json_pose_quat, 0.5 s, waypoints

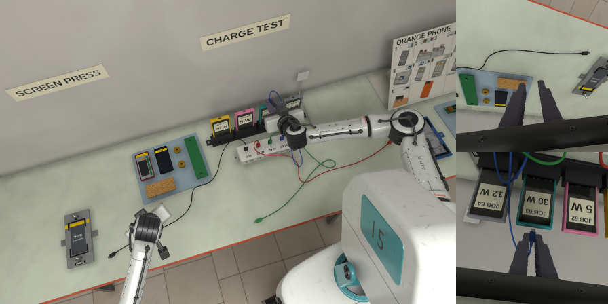R 695 -156 195, 86 -15 -49, 17 99 -1, 12. L 490 402 190, 42 11 -90, -25 97 0, 25. Base. Camera 105 226 1215, 42 -13 -90, -44 -90 -7
{"right": {"position": [0.695, -0.156, 0.195], "rotation": [0.504, 0.072, 0.860, -0.047], "gripper": 0.012}, "left": {"position": [0.490, 0.402, 0.190], "rotation": [0.221, -0.122, 0.967, 0.027], "gripper": 0.025}, "base": [0.000, 0.000, 0.000]}

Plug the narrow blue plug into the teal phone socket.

{"right": {"position": [0.695, -0.156, 0.185], "rotation": [0.500, 0.072, 0.862, -0.047], "gripper": 0.000}}
